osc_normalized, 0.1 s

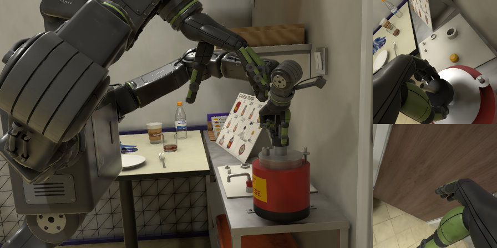R 379 -210 424, 0 0 -100, 100 0 0, 96, tips 15 -12 123, 21 106 124, 4 106 125, -13 107 122, -28 104 102. L 551 256 227, 0 -2 -100, 16 -99 2, 48, tips 15 -15 124, 23 -78 125, 7 -77 126, -10 -41 66, -22 -39 60. Base. Camera 356 -837 501, -7 98 -19, 100 6 -6

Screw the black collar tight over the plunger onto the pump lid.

[0.001, -0.004, -0.001, 0.000, 0.000, 0.000, -1.00, 0.000, 0.000, 0.000, 0.000, 0.000, 0.000, 0.000, 0.000, 0.000, 0.000, 0.000, 0.000, 0.000, 0.000, 0.000, 0.001, 0.000, -0.003, -0.002, -0.006, -0.199, 0.39, 0.004, -0.059, -0.013, -0.003, 0.031, -0.006, -0.003, 0.028, -0.007, 0.000, 0.000, -0.006, 0.003, -0.003, -0.007, 0.000, 0.000, 0.000]
